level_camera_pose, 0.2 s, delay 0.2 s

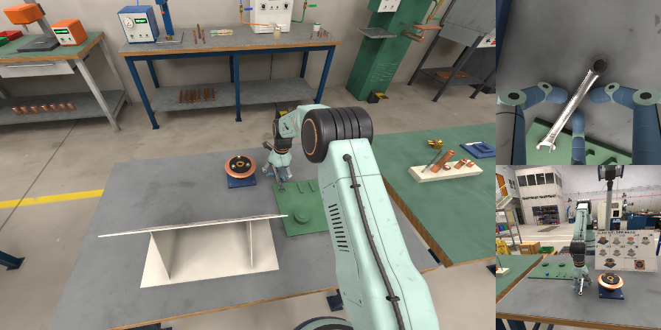R 131 691 593, 1 100 0, 99 -1 17, 33, tips 0 -25 133, 22 12 132, -21 12 132. Base. Camera 1551, 0 73 69, 100 0 0
R533673398501600500599499517033t500500500i500500500m500500500 B500500500

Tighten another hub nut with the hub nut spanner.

R533673398501600500599499517024t500505499i496498500m504498500
